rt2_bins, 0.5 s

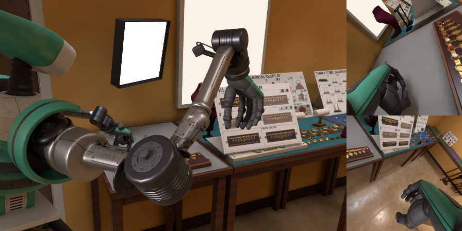R 419 -442 338, -19 0 -98, 98 0 -19, 36, tips 15 21 124, 21 72 125, 4 72 125, -12 73 122, -27 75 109. L 496 154 33, 7 1 -100, -99 -14 -7, 2, tips 18 -34 106, 19 -56 108, 7 -45 65, -10 -42 58, -22 -41 53. Base. Camera -219 -862 600, 67 67 -31, 71 -70 2

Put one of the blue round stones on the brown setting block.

0 128 128 128 128 128 128 159 128 128 128 128 128 128 128 128 128 128 128 128 128 128 128 126 37 130 128 128 131 255 128 127 128 128 128 128 128 128 128 128 128 128 128 128 128 128 128 128
